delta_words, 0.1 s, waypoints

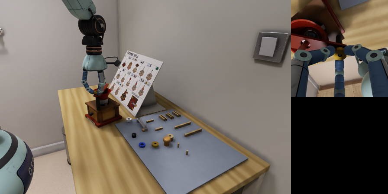R -196 260 678, -1 100 -3, -32 -3 -95, 19, tips 0 -17 146, 16 9 146, -15 9 146. Base. Camera 428, 1 39 92, 100 -3 0

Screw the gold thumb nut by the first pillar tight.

R right 1 up 2 ccw 10 open 5t500497500i503501500m498502500 B500500500
